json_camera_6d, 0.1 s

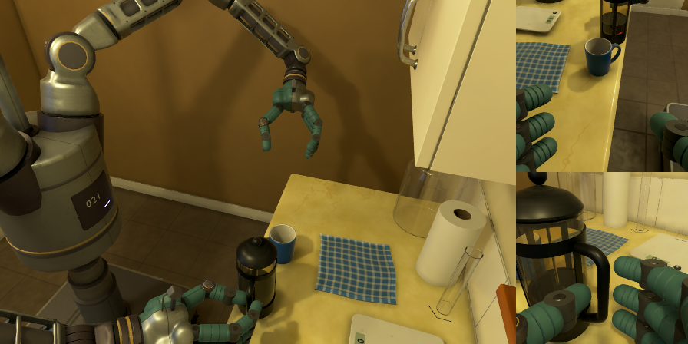R -35 319 827, 88 -5 48, 43 54 -73, 26, tips 0 -28 232, 37 26 235, 0 26 235, -37 25 235. L 104 -89 1209, -12 95 -30, -99 -9 10, 117, tips 0 74 232, 37 -71 235, 0 -71 235, -37 -71 235. Camera 855, 1 -81 -59
{"right": {"position": [-0.035, 0.319, 0.827], "rotation": [0.224, -0.843, -0.489, 0.428, 0.536, -0.728], "gripper": 0.026, "thumb": [0.000, -0.028, 0.232], "index": [0.037, 0.026, 0.235], "middle": [0.000, 0.026, 0.235], "ring": [-0.037, 0.025, 0.235]}, "left": {"position": [0.104, -0.089, 1.209], "rotation": [-0.071, -0.308, -0.949, -0.990, -0.091, 0.103], "gripper": 0.117, "thumb": [0.000, 0.074, 0.232], "index": [0.037, -0.071, 0.235], "middle": [0.000, -0.071, 0.235], "ring": [-0.037, -0.071, 0.235]}}

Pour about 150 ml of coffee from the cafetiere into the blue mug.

{"right": {"position": [-0.028, 0.319, 0.831], "rotation": [0.230, -0.843, -0.487, 0.422, 0.537, -0.731], "gripper": 0.025, "thumb": [0.000, -0.028, 0.232], "index": [0.037, 0.026, 0.235], "middle": [0.000, 0.026, 0.235], "ring": [-0.037, 0.026, 0.235]}, "left": {"position": [0.104, -0.089, 1.208], "rotation": [-0.071, -0.308, -0.949, -0.990, -0.092, 0.104], "gripper": 0.117, "thumb": [0.000, 0.074, 0.232], "index": [0.037, -0.071, 0.235], "middle": [0.000, -0.071, 0.235], "ring": [-0.037, -0.071, 0.235]}}
